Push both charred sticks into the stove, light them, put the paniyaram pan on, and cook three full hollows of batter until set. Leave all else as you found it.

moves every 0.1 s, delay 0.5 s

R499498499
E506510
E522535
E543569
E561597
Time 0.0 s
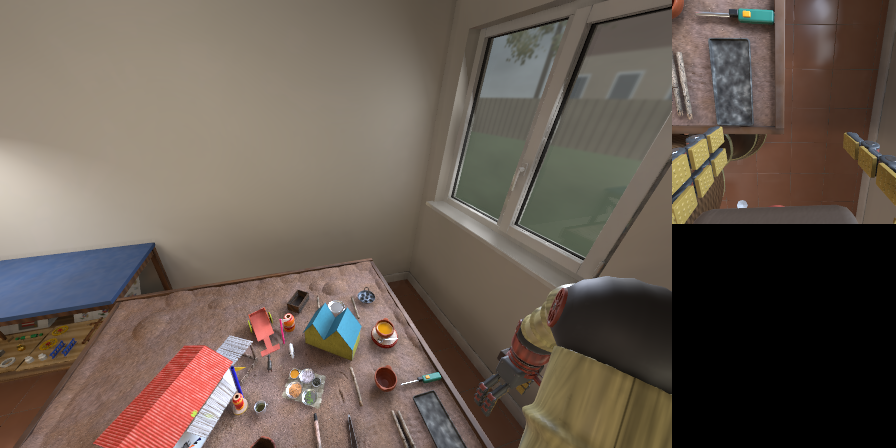C528 R620693346500600500596500529132e571551289 E483528

E569610
E564602
E547574
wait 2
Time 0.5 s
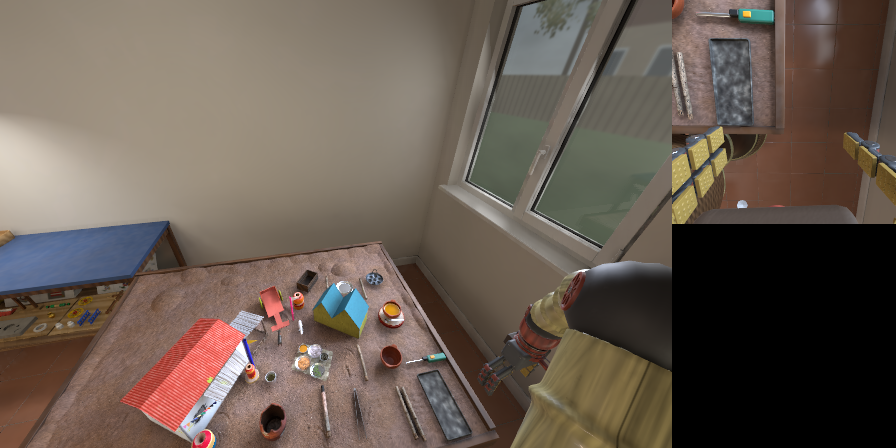C537 R632690334500600500598500520132e577548283 E488537

hold
hold
hold
hold
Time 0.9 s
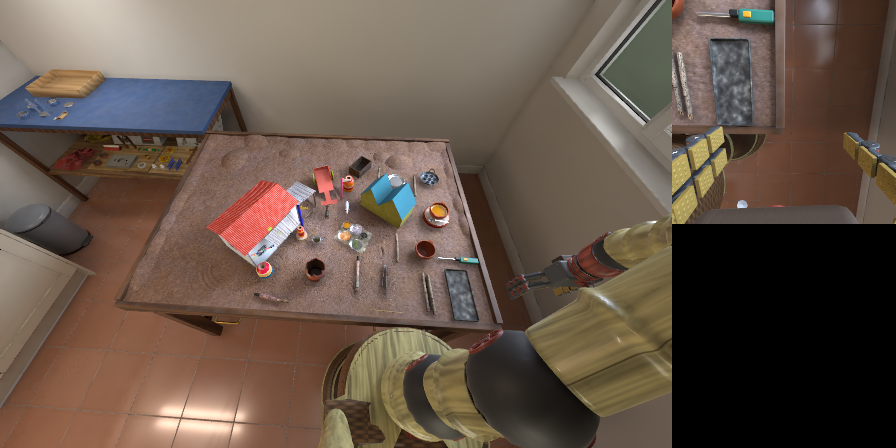C560 R654682303500600500600500494132e588540267 E503560

hold
B499497503
B498488512
R500499498 B496477525
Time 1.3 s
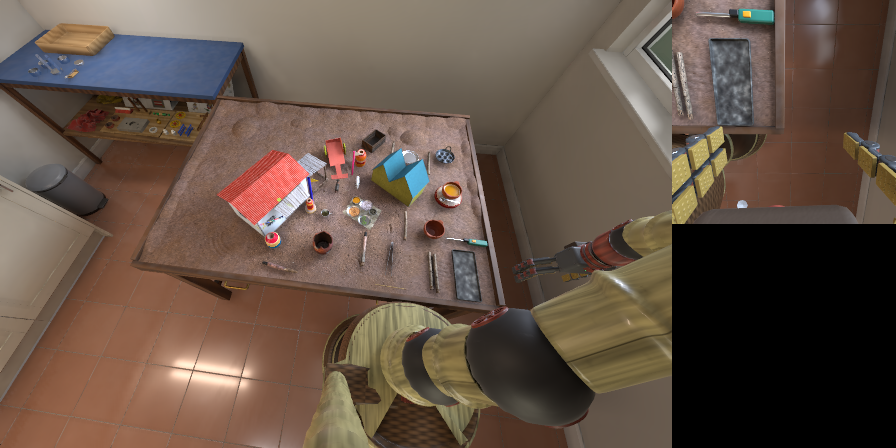C562 R656682300500600500600500492132e589540266 E504562

B495467536
B494459543
B493454548
B493453549
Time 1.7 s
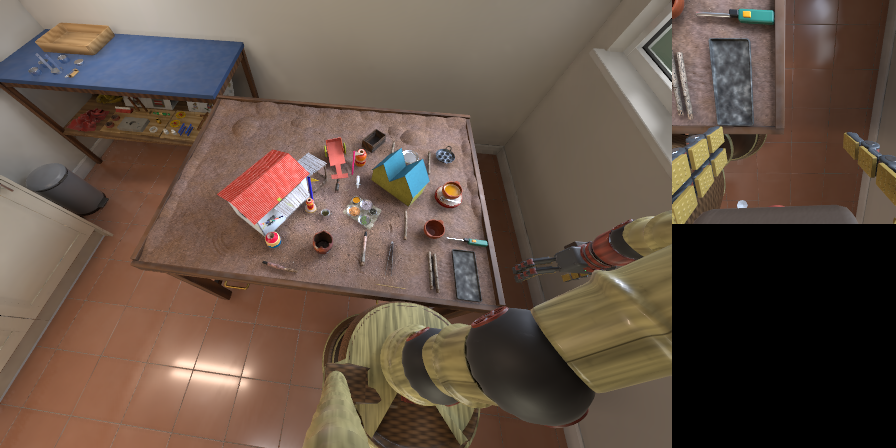C562 R656682300500600500600500492132e591540266 E504562

B493456546
B494462540
B495471531
B497482519
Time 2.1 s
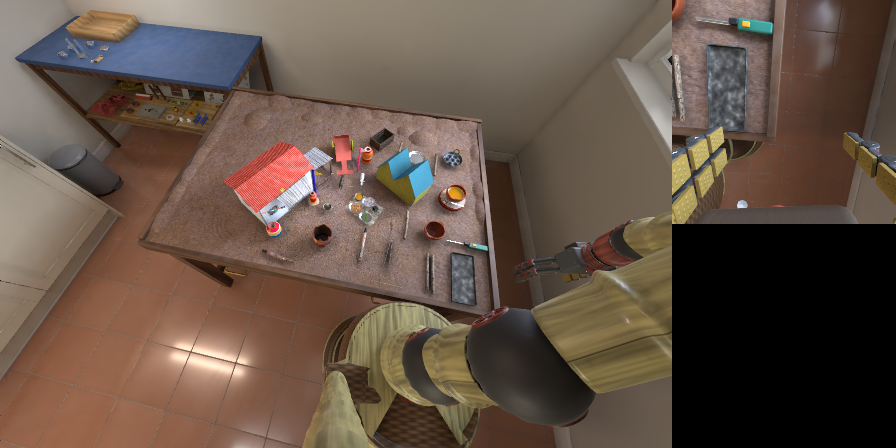C562 R656682300500600500600500492132e592540266 E504562

hold
hold
hold
hold
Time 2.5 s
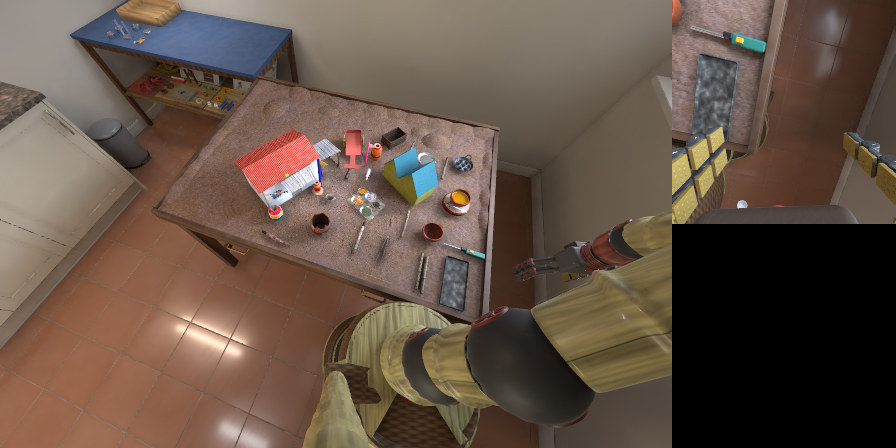C562 R655682300500600500600500492132e588540266 E504562

hold
hold
hold
hold
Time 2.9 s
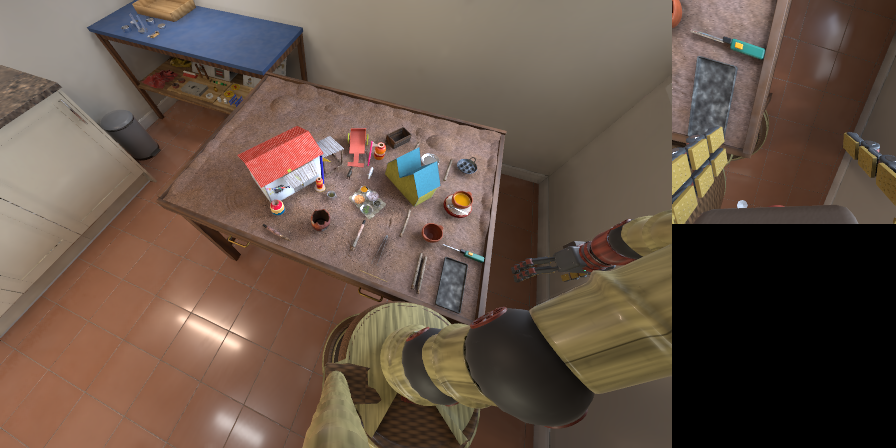C562 R655682300500600500600500492132e588539266 E504562

R491499502500501500460
R482501506500501500460
R467503512500502500460
R454504517500503500500
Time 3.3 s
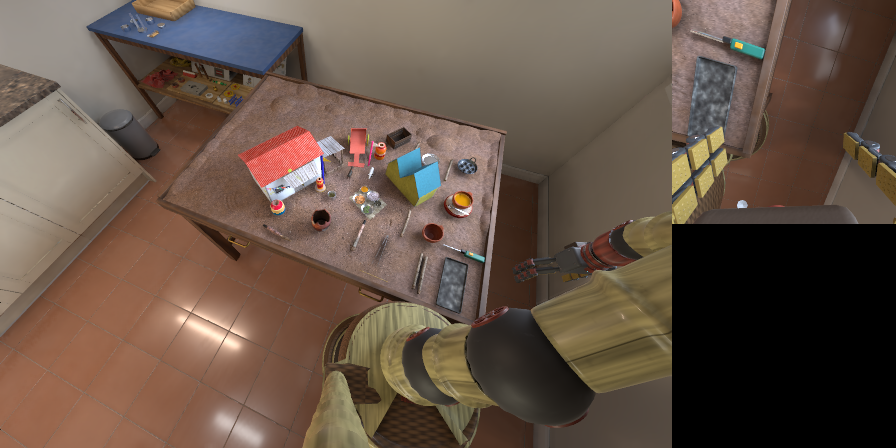C562 R655682300500600500600500492132e589540266 E504562

R444505521500504500500
R440506523501504500500
R438506524501504501460
R438507523501504502460
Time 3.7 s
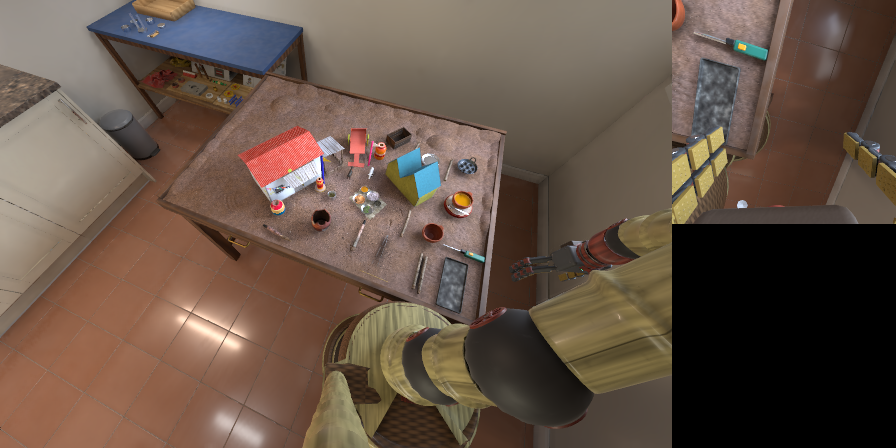C562 R651683302500600499600500491132e585539267 E504562

R439507523501504502460
R438506523501505501460
R437506522501505501460
R437506522501504502460
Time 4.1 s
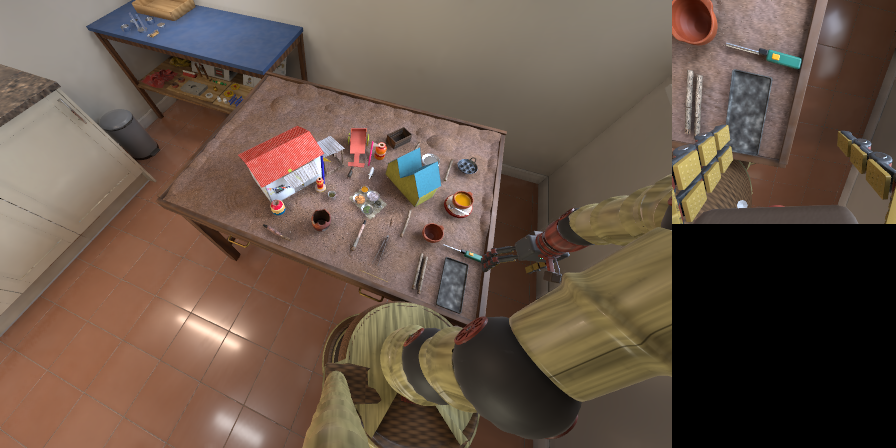C562 R629686311502600499599498485114e575537268 E504562

R438507521501504502460
R438507521501504502462
R438507521501504502500
R437507520501505502500
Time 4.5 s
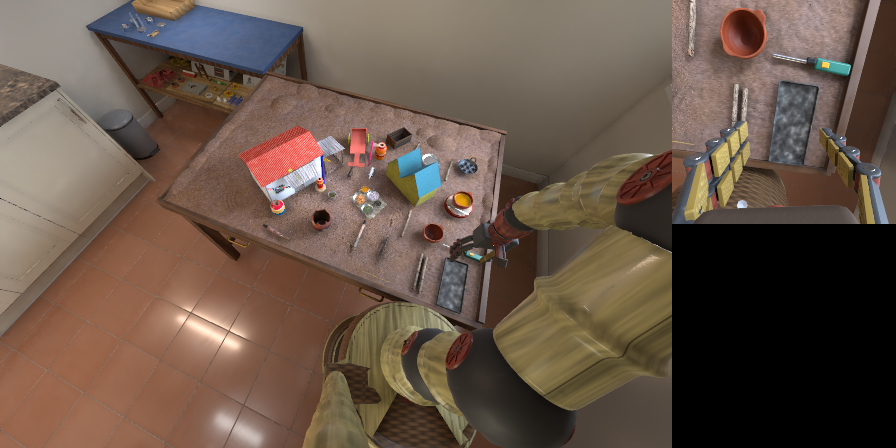C562 R603689321502600499598498478077e566536271 E504562

R437507520501505502500
R437507520501504502500
R438506520501504502500
R438507519501505502500
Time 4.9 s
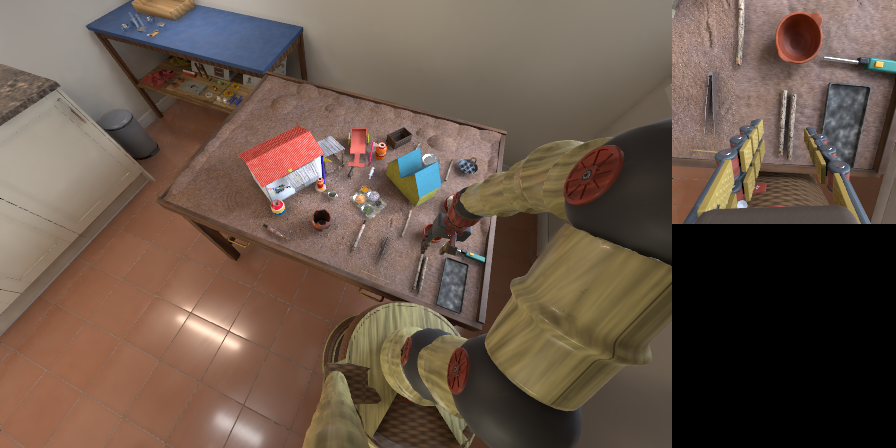C562 R578692331502600499596498472041e558537276 E504562

R439510519501505502500
R442516518501504502500
R455529514501503502500
R470539509500502502500
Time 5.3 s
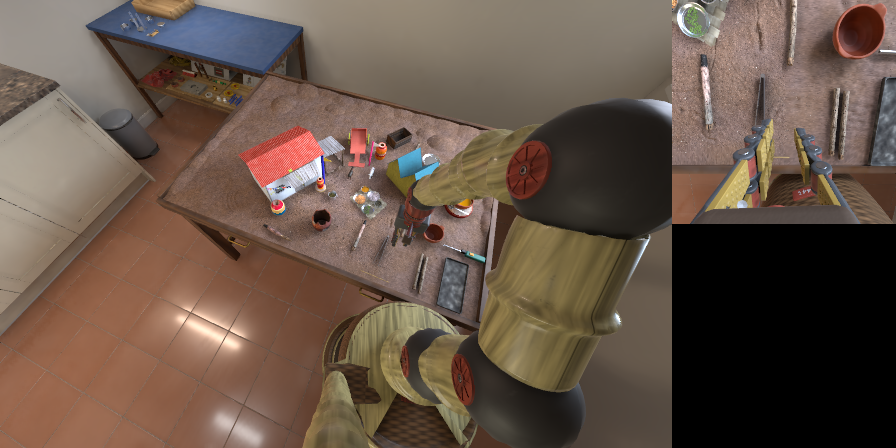C562 R552696339502600499594498466026e549539284 E504562

R486536503
R496524501
R501511499
hold
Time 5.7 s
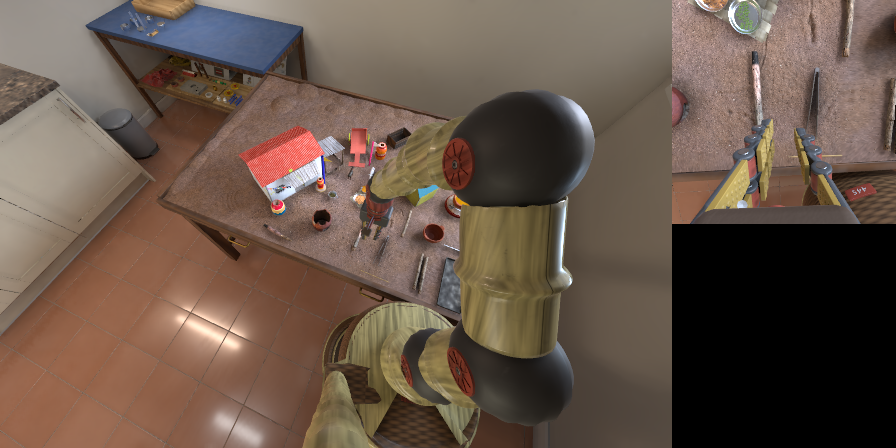C562 R528701348502600500592498460026e538546294 E504562

hold
hold
hold
hold
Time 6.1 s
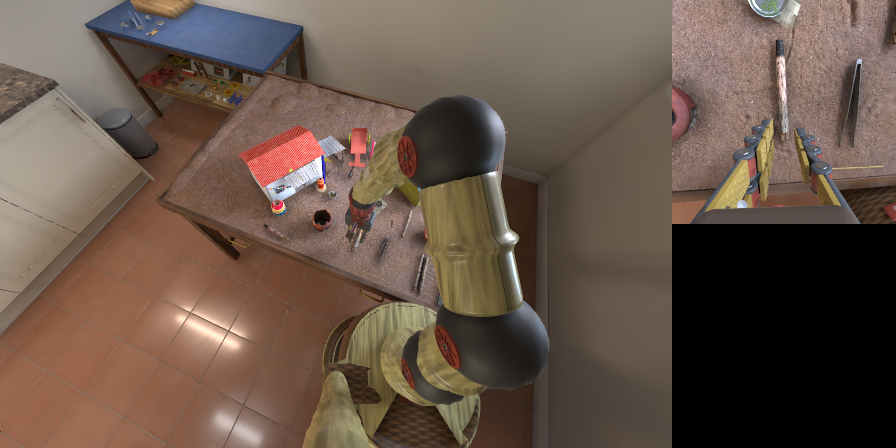C562 R522715348501600499591499459026e535553302 E504562

R501498499
R502497498
hold
hold
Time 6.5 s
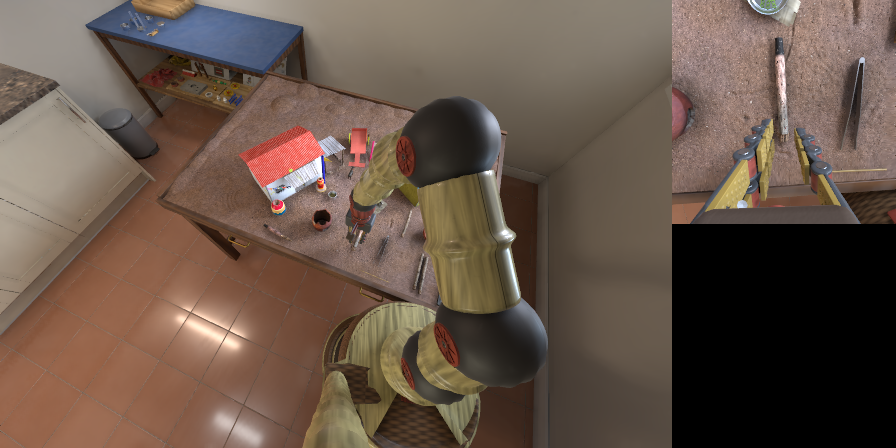C562 R522715349500600500591499459026e534553303 E504562

hold
R500505500
R500512501
R500520501
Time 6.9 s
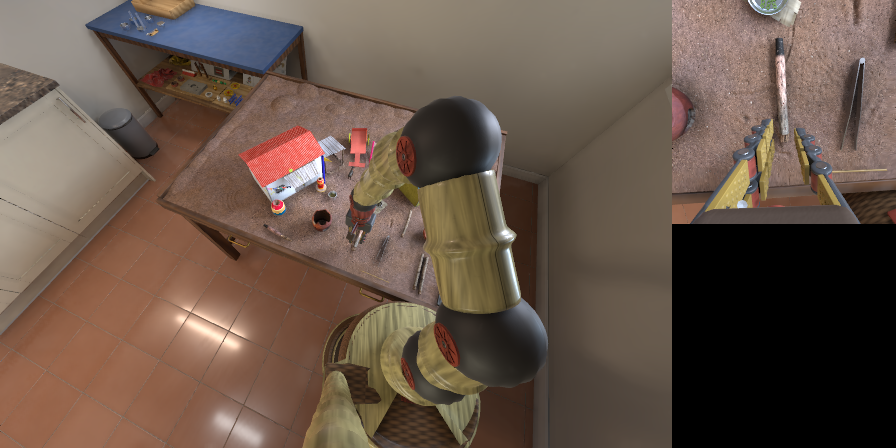C562 R523715349500600500591499459026e535553302 E504562

R500522501501500501500
R500520499
R501514499
R501507499
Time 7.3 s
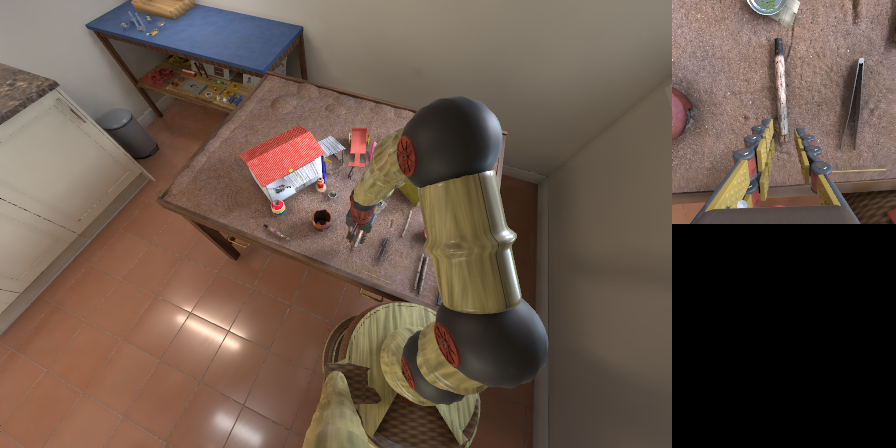C562 R522717349500600500591499459026e534555305 E504562

hold
hold
hold
hold
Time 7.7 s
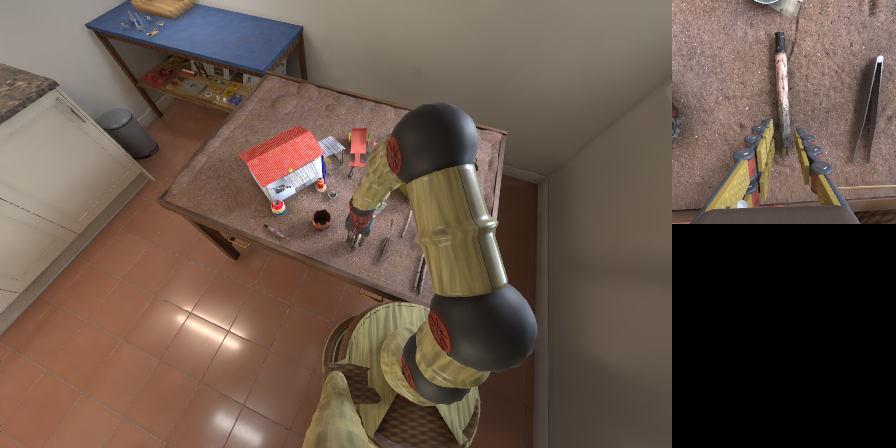C562 R522726349500600500591500459026e533561310 E504562

R501499499500499500484
hold
R501498499500500500500
hold
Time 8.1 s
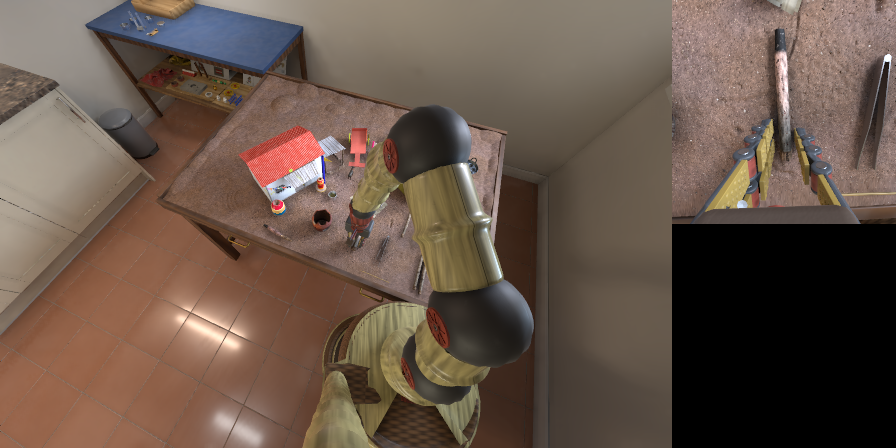C562 R522727350500600500591500459026e533561311 E504562

hold
hold
hold
hold
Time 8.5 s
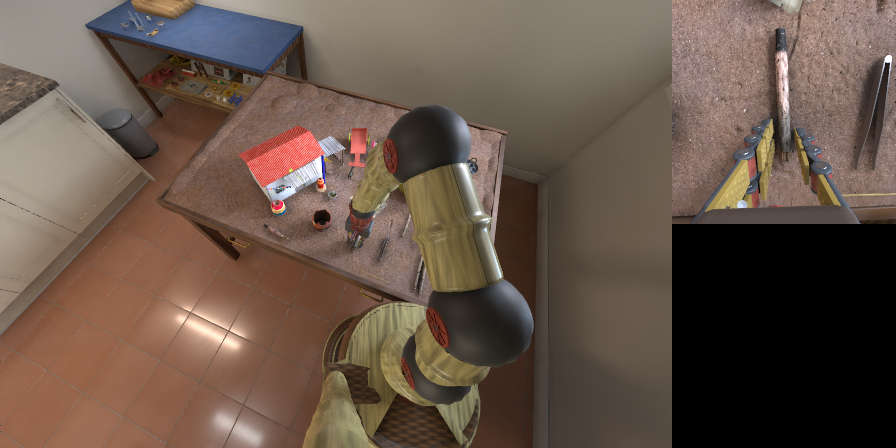C562 R522727350500600500592500460026e533561311 E504562

hold
hold
R501492499
R500484499500499500500
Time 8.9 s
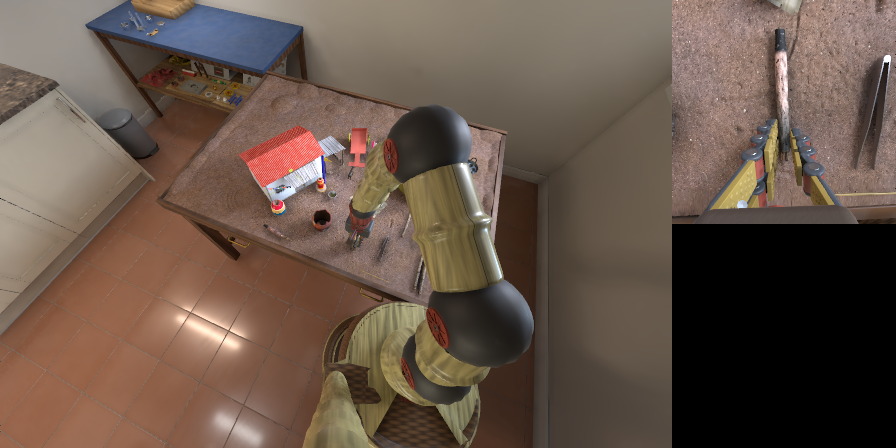C562 R522727350500600500591500459014e533561311 E504562

R500477497500495500500
R499476494500489500500
R497482491501480501500
R496491488501471501500
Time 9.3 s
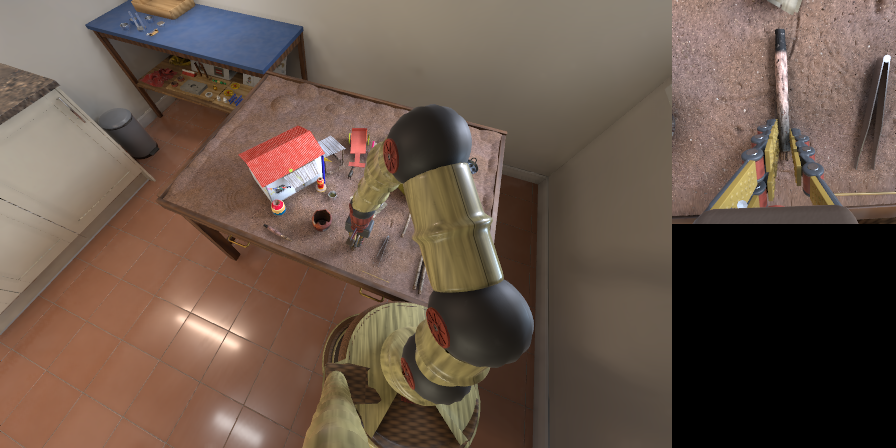C562 R522727350500600500591500459014e533561310 E504562

R497498487500473500500
R498498494500485500500
hold
hold
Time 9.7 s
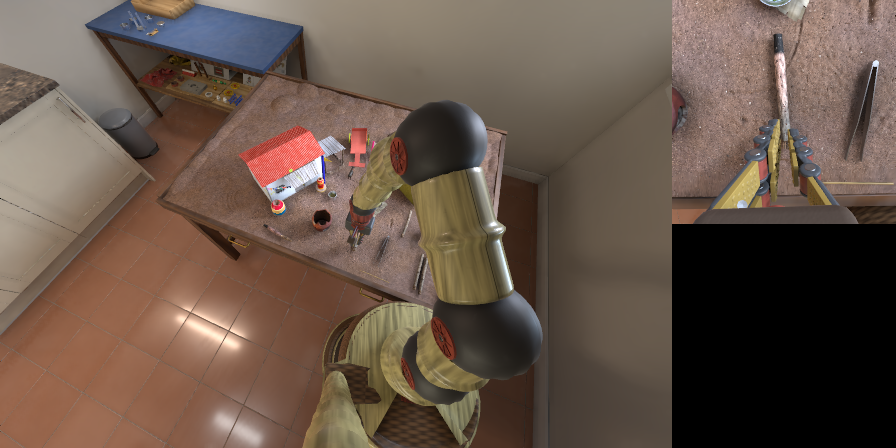C562 R522718348500600501595500470009e534554303 E504562

R502498501500503500517
R503497503500507500500
R505496506500514500500
R506495508499518500500
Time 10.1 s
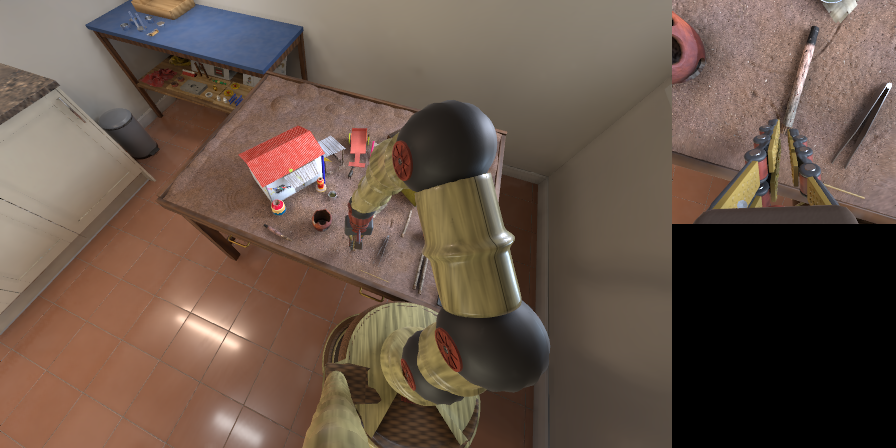C562 R520717345499600501600501499009e533553302 E504562

R505496508499515500500
R504497505500510499500
R502498501500506499500
hold
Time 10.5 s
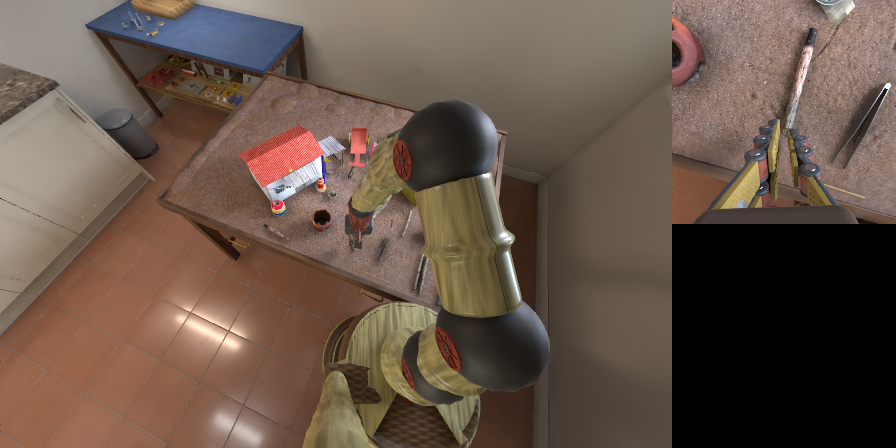C562 R521717346499600501600501492010e534553302 E504562

R501498499
hold
R501499499
R500505499500501501500
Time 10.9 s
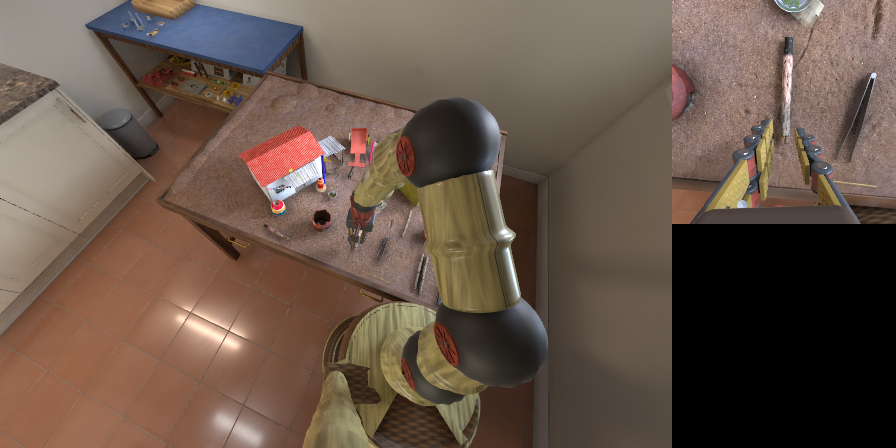C562 R522716349500600500596500473026e534553303 E504562

R501511499500502501500
R501518499500503500500
R501520500500503500500
R501518499
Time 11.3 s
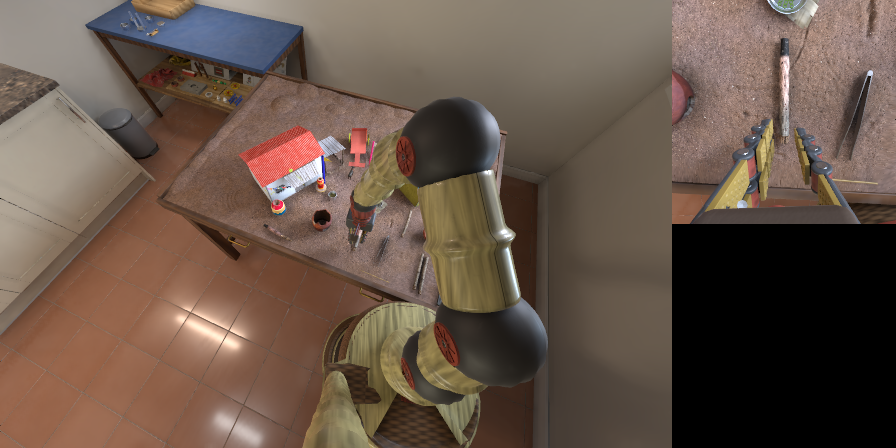C562 R523716349500600500596500472026e535553303 E504562

R501513499501501500500
R501507498
hold
hold
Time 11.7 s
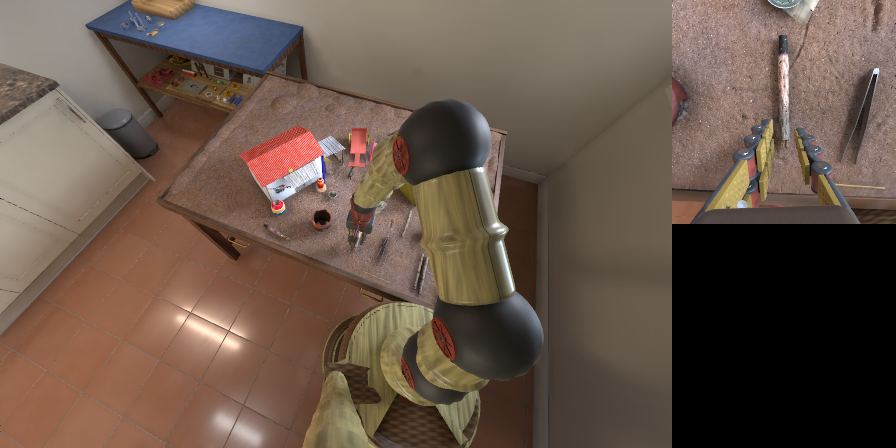C562 R522722349500600500595500469026e533559308 E504562

hold
R501498500500500500482
hold
hold
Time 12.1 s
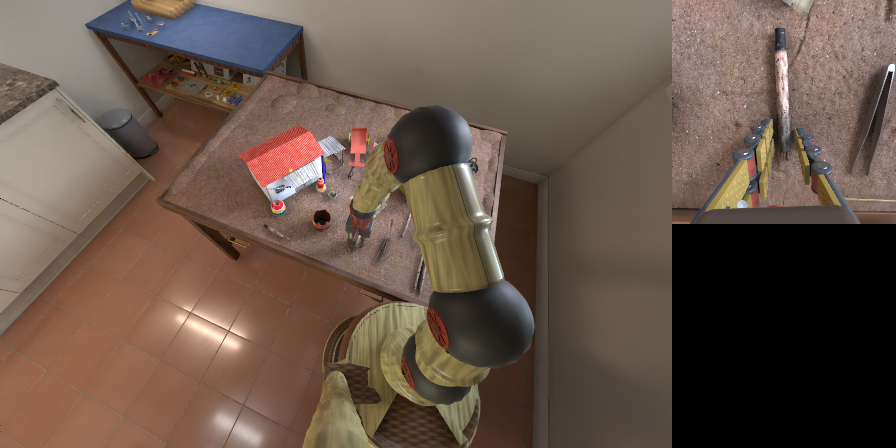C562 R523727349500600500595500468026e533561310 E504562

hold
hold
hold
hold
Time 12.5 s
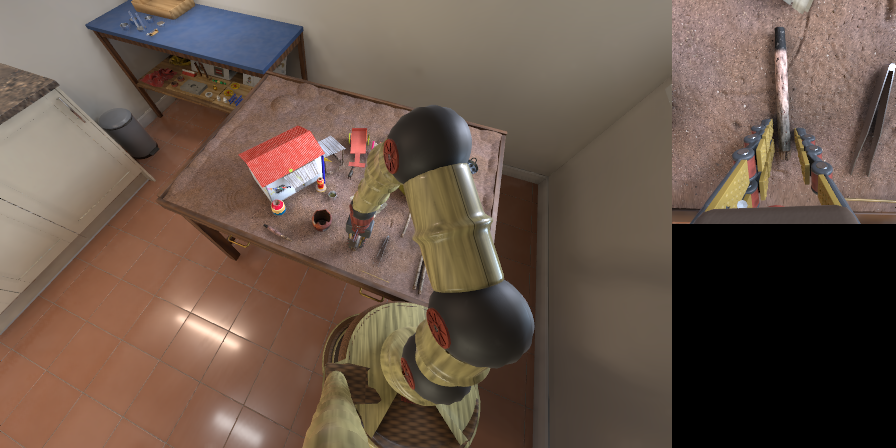C562 R523727349500600500595500468026e533561311 E504562

hold
R501498499500500500504
hold
hold
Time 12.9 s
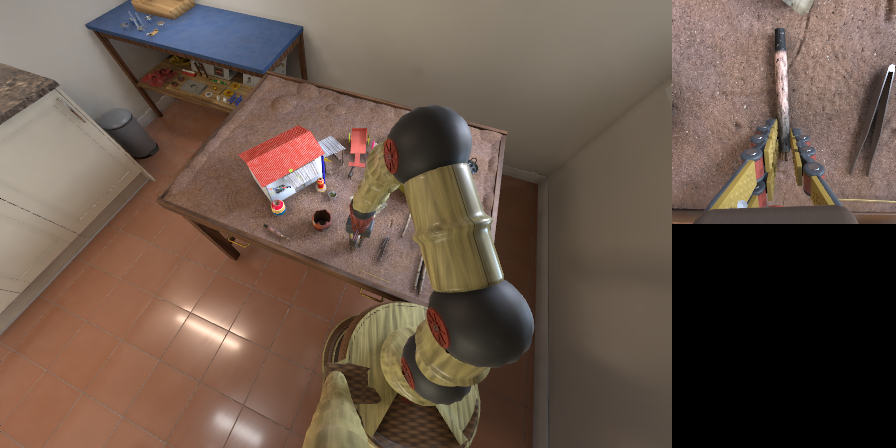C562 R523727349500600500595500468014e533561311 E504562

R500499499
hold
hold
hold
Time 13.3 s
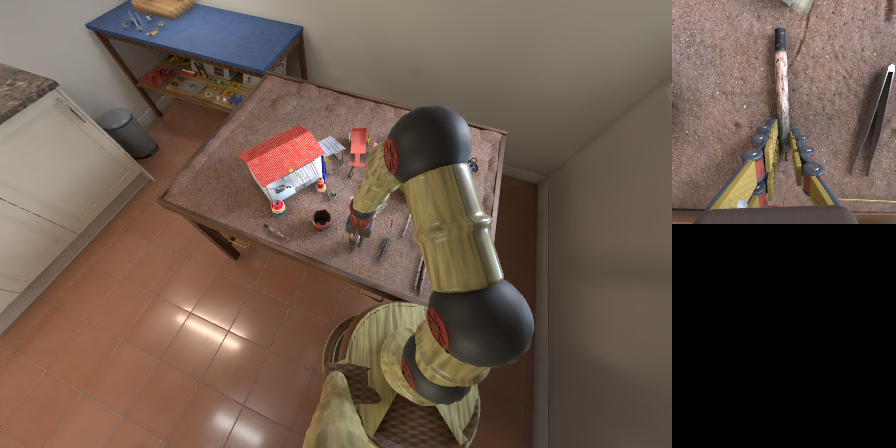C562 R523727349500600500595500468014e533561310 E504562

R501491499
R501483499500499501500
R500476498500496501500
R500476494500491500500
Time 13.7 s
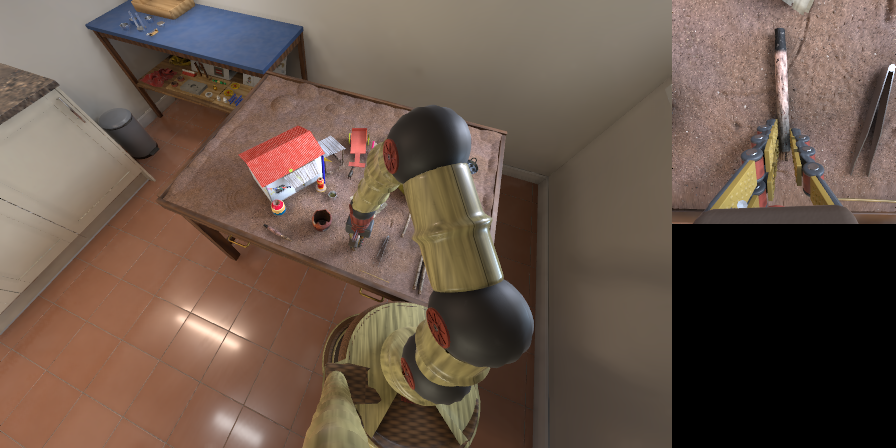C562 R522727349500600500595500468014e533561311 E504562

R498482491501482500500
R495490488501474500500
R494496485501468500500
R494498486501466500500
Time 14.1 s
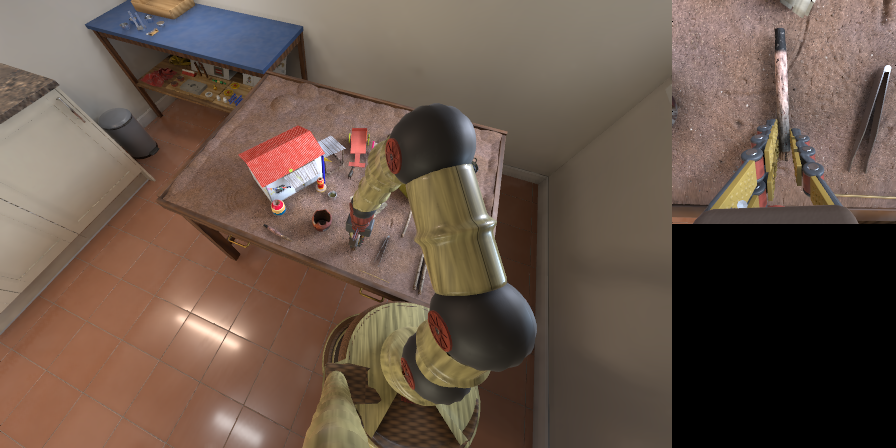C562 R523723349499600500595501469014e534557307 E504562

R495499484501465500500
R495499484501466501500
R496501486501470501500
R497506488500476500500
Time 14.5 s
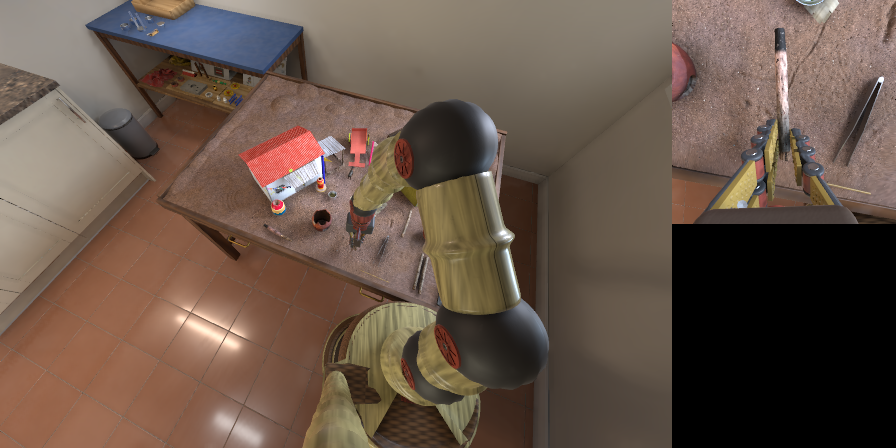C562 R521717345499600501600501497014e533553301 E504562

R498510493500485500500
R499512497500493500500
R500508498
hold
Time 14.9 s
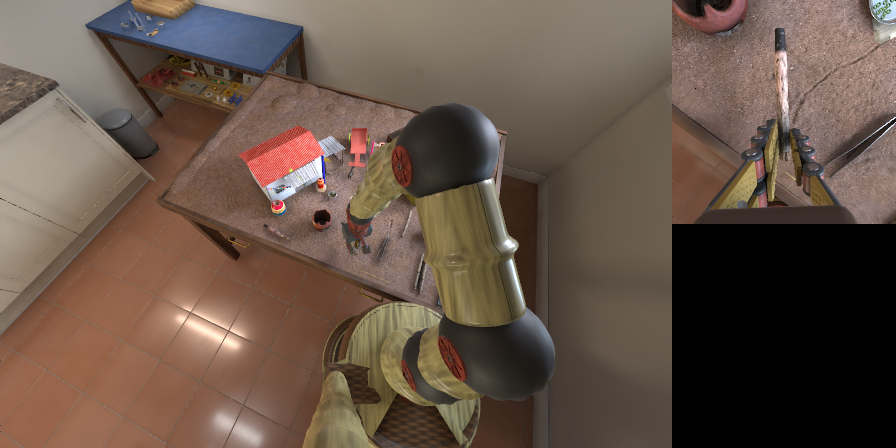C562 R518717339498600502589500545014e532552298 E504562

hold
hold
hold
R501499500
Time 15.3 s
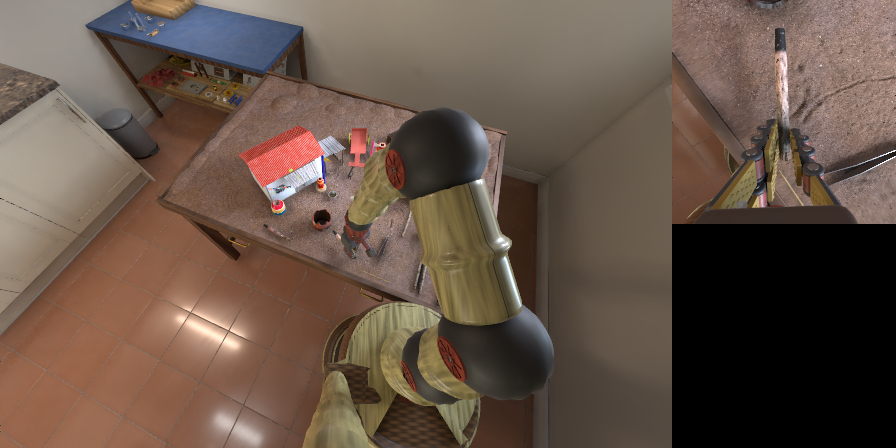C562 R517722337498600502579500562014e531555301 E504562

R499500501
R495502504500501500500
R491503508501502500500
R488504511
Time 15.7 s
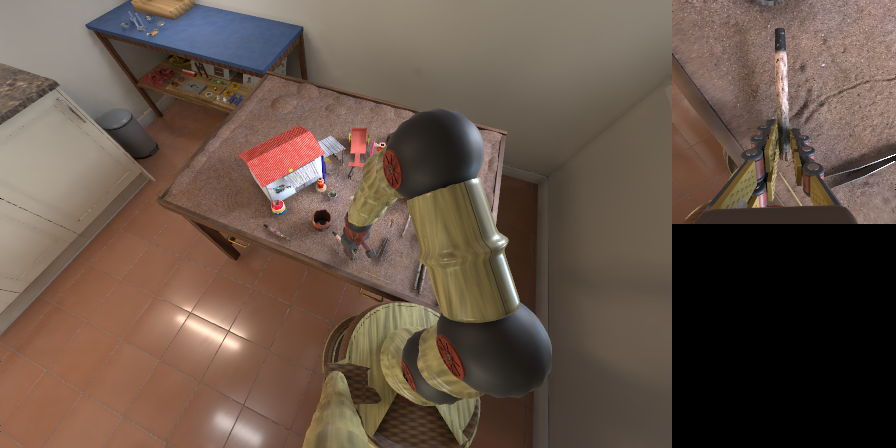C562 R517722337498600502579500561014e530555301 E504562

R487503513502501501500
R488502514502501502500
R489500515503501503500
R489500516503500503500
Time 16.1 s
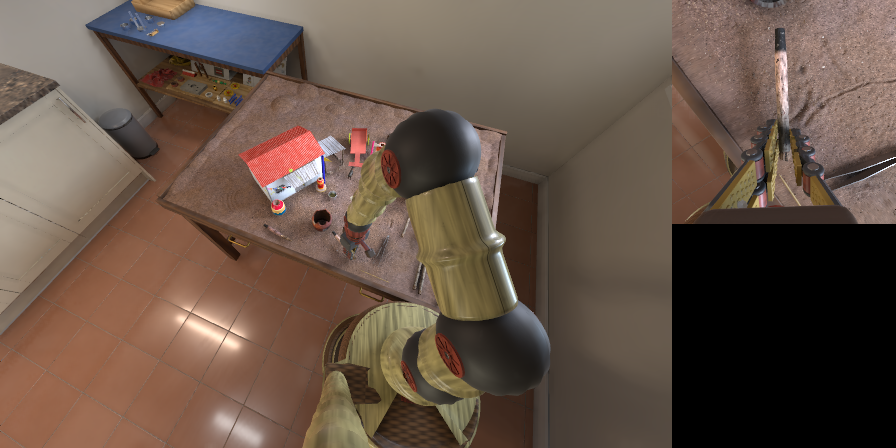C562 R516723339498600502580500561014e529557303 E504562

R489500515503500502500
R490501513502500501500
R493500509502500501510
R497499504501500501509
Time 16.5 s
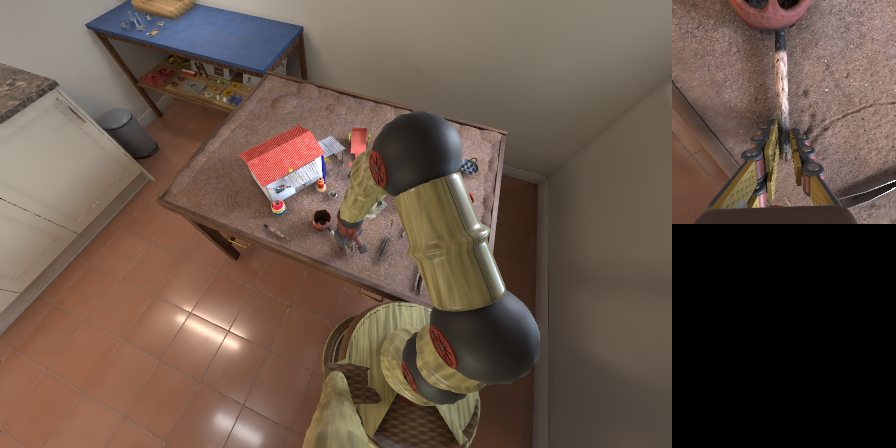C562 R510725344497600504581500559014e527559305 E504562

hold
hold
hold
R501498499
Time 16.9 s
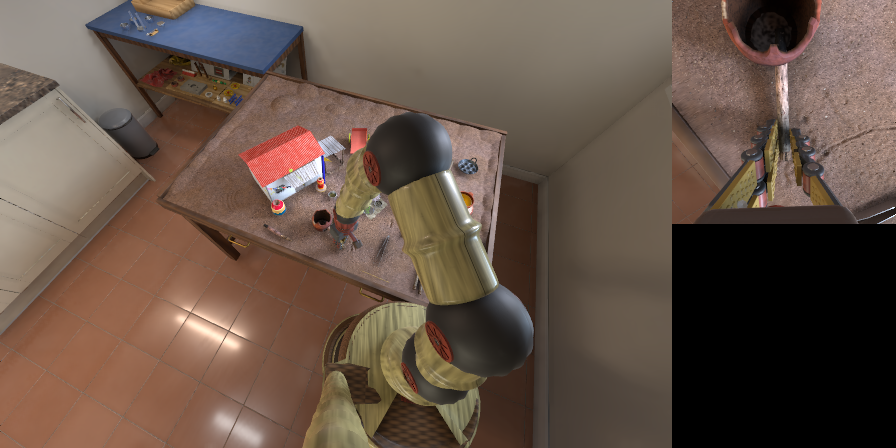C562 R506726351495600508581500559014e525561307 E504562

hold
hold
R501490499
R501479499
